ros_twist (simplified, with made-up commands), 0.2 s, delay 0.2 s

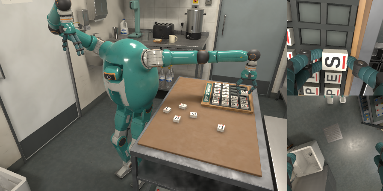R 369 -41 387, 0 0 -100, 0 100 0, 126, tips 0 -75 146, 12 74 147, -12 74 147. L -322 719 80, 2 0 -100, -33 94 -1, 36, tips 0 26 145, 12 -27 147, -12 -27 147. Base. Camera 979 947 679, -68 -56 -47, -62 78 -2

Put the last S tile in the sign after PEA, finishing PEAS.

right_twist: {linear: {x: 0.000, y: 0.000, z: 0.000}, angular: {x: 0.00, y: 0.00, z: 0.00}}
right_gripper: {position: 0.126}
right_thumb: {thumb_x: 0.000, thumb_y: 0.000, thumb_z: 0.000}
right_index: {index_x: 0.000, index_y: 0.000, index_z: 0.000}
right_middle: {middle_x: 0.000, middle_y: 0.000, middle_z: 0.000}
left_twist: {linear: {x: -0.010, y: -0.002, z: -0.002}, angular: {x: 0.00, y: 0.00, z: 0.00}}
left_gripper: {position: 0.021}
left_thumb: {thumb_x: 0.000, thumb_y: 0.000, thumb_z: 0.000}
left_index: {index_x: 0.000, index_y: 0.000, index_z: 0.000}
left_middle: {middle_x: 0.000, middle_y: 0.000, middle_z: 0.000}
cmd_vel: {linear: {x: 0.000, y: 0.000}, angular: {z: 0.00}}
